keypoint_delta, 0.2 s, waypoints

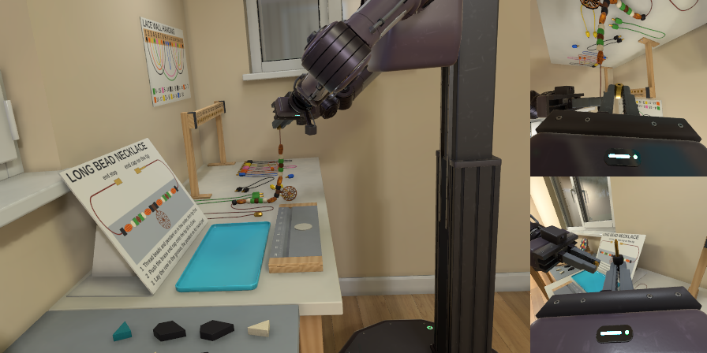R 38 131 1318, -77 0 -63, -63 1 77, 4. L 29 149 1228, -44 49 76, -89 -14 -42, 14. Base. Camera 417, -2 24 97, 100 8 0

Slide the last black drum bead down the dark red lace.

R500500500497500504503500497 L526480524487456510472452509 B500500500
